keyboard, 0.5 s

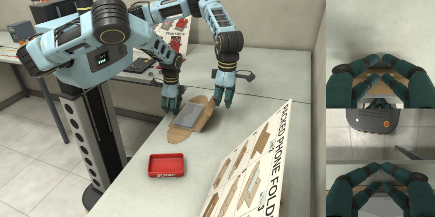R -17 556 827, -5 100 3, 44 0 90, 3, tips 19 -10 131, 19 10 131, -19 9 131, -19 -10 131. L 173 479 734, -4 100 1, -44 -1 -90, 4, tips 19 10 131, 19 -10 131, -19 -10 131, -19 10 131. Base. Camera 572, -5 55 83, 100 10 0

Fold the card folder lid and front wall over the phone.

R> middle 0 1 0 L> a9 f43 w5 k1 l3
